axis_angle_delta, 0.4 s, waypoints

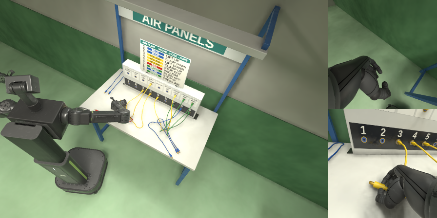R 522 -365 804, 45 33 -83, 60 -80 0, 3, tips 14 27 90, 15 49 92, 6 37 57, -8 34 52, -17 33 47. L 393 374 1046, 10 -62 -78, -65 -64 42, 14, tips 14 -21 90, 14 -58 91, 5 -37 62, -8 -34 56, -18 -33 50. Base. Camera -503 -733 2212, 58 -3 -81, 9 -99 10

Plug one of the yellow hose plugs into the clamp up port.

right position: 0.0 0.0 3.8; rotation: 0.37 -0.08 -0.93 0.9; gripper: 0.0; thumb: 0.4 2.2 -1.4; index: 0.5 -2.1 -1.6; middle: 0.0 0.0 -0.3; ring: 0.0 0.0 -0.2; little: 0.0 0.0 -0.3
left position: 0.0 0.0 0.0; rotation: -0.06 0.47 0.88 0.4; gripper: 1.5; thumb: 0.0 0.1 0.1; index: 0.0 -0.1 0.0; middle: 0.0 0.0 0.0; ring: 0.0 0.0 0.0; little: 0.0 0.0 0.0
base: 0.0 0.0 0.0
